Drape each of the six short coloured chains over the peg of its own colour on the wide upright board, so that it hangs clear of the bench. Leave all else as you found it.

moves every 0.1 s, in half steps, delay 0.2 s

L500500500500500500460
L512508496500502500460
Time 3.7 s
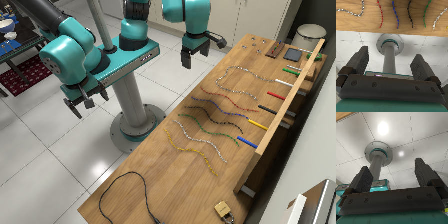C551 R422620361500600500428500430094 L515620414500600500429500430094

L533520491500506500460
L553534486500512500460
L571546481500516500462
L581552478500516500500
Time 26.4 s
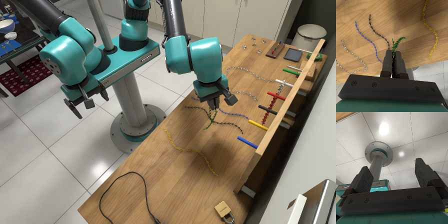C551 R422620361500600500428500430094 L527626363520598493405517475006

L581442531497530483500
L587456533497530483500
L592464536497530483500
L593468537497530483500
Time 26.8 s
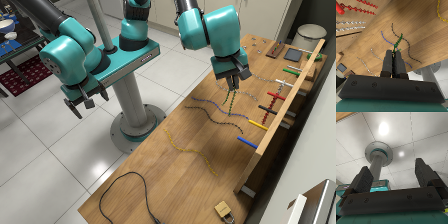C551 R422620361500600500428500430094 L544611369529594485404529496006

L592470536497528483500
L590472535497528483500
L581474531496526485500
L562480523498520489500
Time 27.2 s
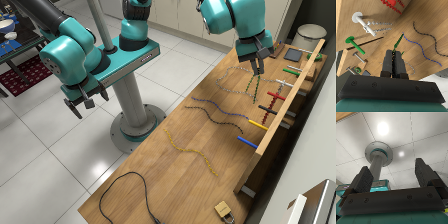C551 R422620361500600500428500430094 L564605377536590475410540517006

L542486517498512492500
L519494508499506497500
hold
L500502500500500500500
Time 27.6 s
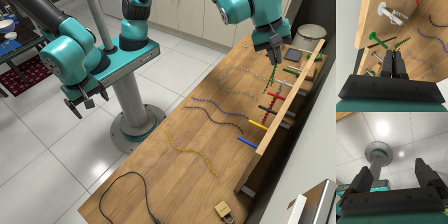C551 R422620361500600500428500430094 L576601381539587469416547528006

hold
L500500500
hold
L510502492
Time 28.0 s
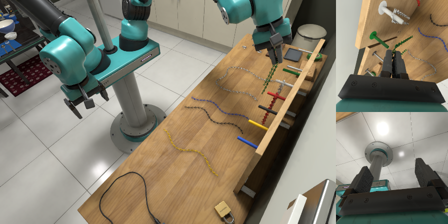C551 R422620361500600500428500430094 L576601381539587469416547528006

L524504480
L532506474498500499500
L535506473
L530506477
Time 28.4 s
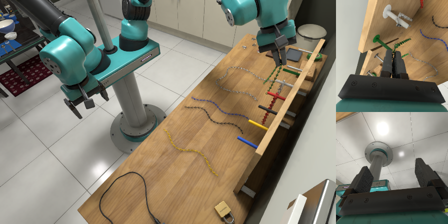C551 R422620361500600500428500430094 L579601379538587469416547528006

L520506482
L511504491
L505502496
hold
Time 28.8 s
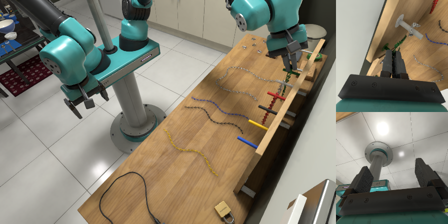C551 R422620361500600500428500430094 L585603374539586468417548528006

hold
hold
L500500500500500500510
hold
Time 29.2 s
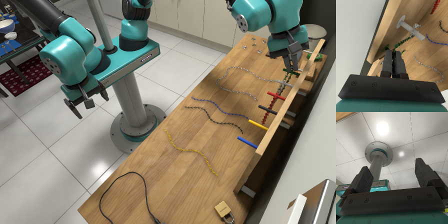C551 R422620361500600500428500430094 L585603374539586468417548528006

hold
hold
hold
hold
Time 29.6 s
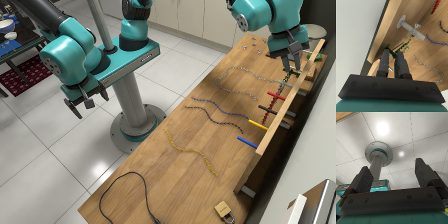C551 R422620361500600500428500430094 L586603374539586468417548527015

hold
R526508494500496500460 L480490515500500500521
R555516487500490500460 L459480535
R577522483500486500460 L449472560
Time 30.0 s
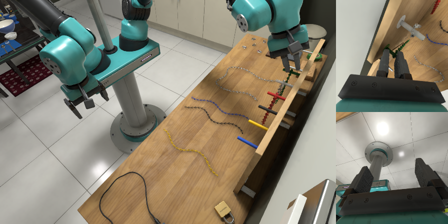C551 R423620361500600500428500430094 L585603374539586468417548528016

R591526480500484500460 L449472579
R598530477500482500463 L463478593
R602532475498482499500 L479486602
R601530477498482499500 L494494608
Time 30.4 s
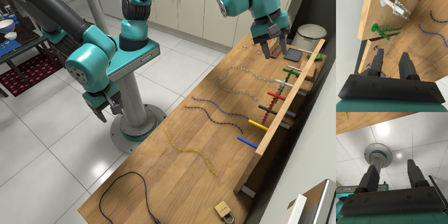C551 R440626356499600501437500423059 L574597389540586468417548528036

R600528478498482499500 L502496608
R601530477500482500500 L507500607
R599530476500482500500 L506500598
R601530477498482499500 L505500581
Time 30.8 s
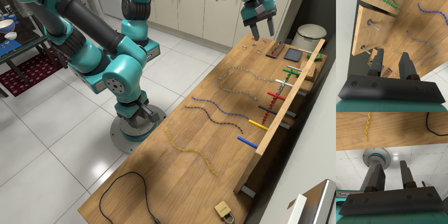C551 R463632351499600500448500415036 L573595412539586468417548527036

R599530476499482497500 L502500557
R599532476499482497500 L501502527
R598536477498480499500
R584550480500482500500
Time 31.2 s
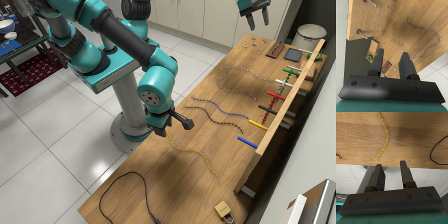C551 R485639346500600501461500408036 L574595427539586468417548528036

R570564482500484500500
R543562491498486499500
R518548495498490499500
R504526498
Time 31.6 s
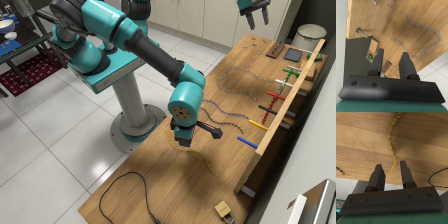C551 R502651342499600501473501404036 L574596428539586468417548528036

hold
hold
hold
R501520496
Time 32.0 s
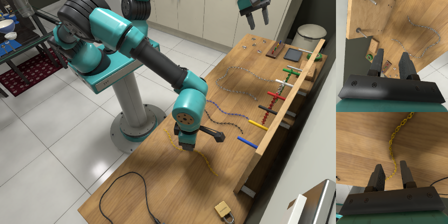C551 R503655341500600500476500403036 L574596428539586468417548528036

R502538494
R501548496
R501544498498498499500
R500536500
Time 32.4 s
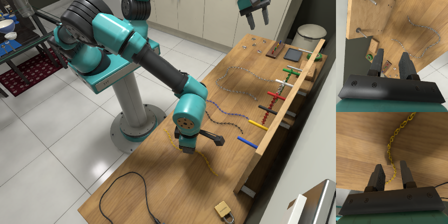C551 R503661341500600500476500403036 L574596428539586468417548528036

R500522500
R500512500
hold
hold
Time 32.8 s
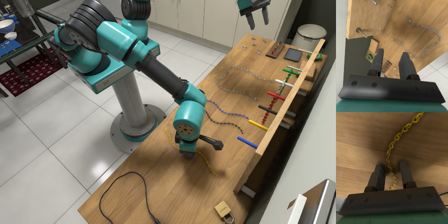C551 R503667340500600500477500403035 L574596428539586468417548528036

hold
R500502500500500500464
hold
hold
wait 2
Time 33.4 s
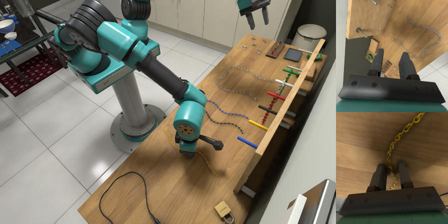C551 R504667341500600500477500403025 L574596428539586468417548528036

hold
hold
hold
R498478499498498499500
R499452497495494497500
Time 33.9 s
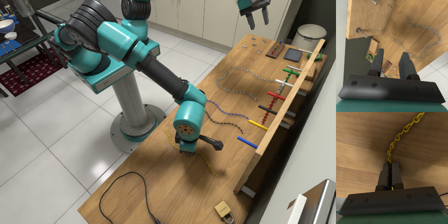C551 R504667341500600500477500403006 L574596428539586468417548528036

R502426497489484495500
R504414498486476493500
R504406498482474490500
R504408498481472489500
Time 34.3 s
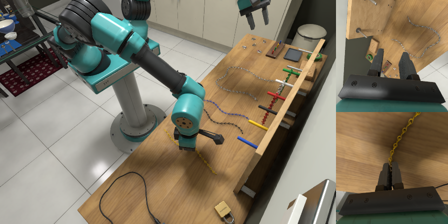C551 R503658340502600496483496402006 L574596428539586468417548528036

R509410497482472490500
R516406494482472490500
R527412492482474490500
R537414492481472489500
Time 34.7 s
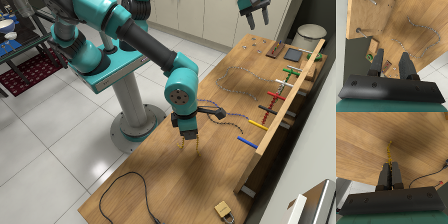C551 R505638339512598483503483402006 L574596428539586468417548528036

R546422490481472492500
R555424487482474490500
R565434486482474490500
R571440485481472489500
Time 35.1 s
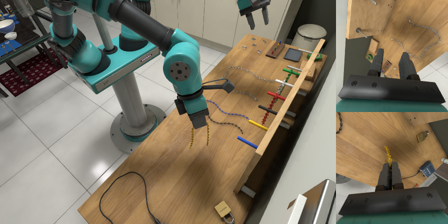C551 R512619337523594474522469408006 L574596428539586468417548528036

R572450486482474490500
R571456485482476490500
R554472488487482494500
R537478492492488494500
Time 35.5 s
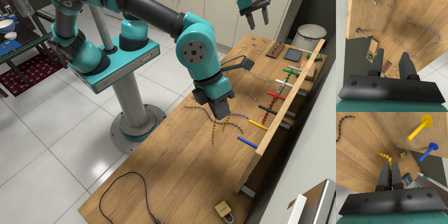C551 R528605334536588468537455419006 L574596428539586468417548528036

R519490496
R506498499498498499500
R500500500
hold
